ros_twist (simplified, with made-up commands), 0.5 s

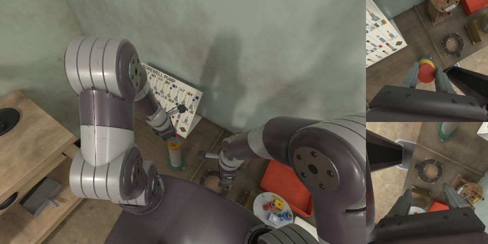R 248 -23 294, 0 0 -100, 92 38 0, 78. L 311 204 313, 21 -26 -94, -77 -64 1, 41. Base. Head 24 56. Camera 6 29 939, 51 23 -83, 41 -91 0

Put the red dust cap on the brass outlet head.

right_twist: {linear: {x: 0.000, y: 0.001, z: 0.000}, angular: {x: 0.00, y: 0.00, z: 0.00}}
right_gripper: {position: 0.078}
left_twist: {linear: {x: 0.001, y: -0.001, z: -0.052}, angular: {x: 0.00, y: 0.00, z: 0.00}}
left_gripper: {position: 0.032}
cmd_vel: {linear: {x: 0.000, y: 0.000}, angular: {z: 0.000}}
head: {pan: 0.00, tilt: 0.00}
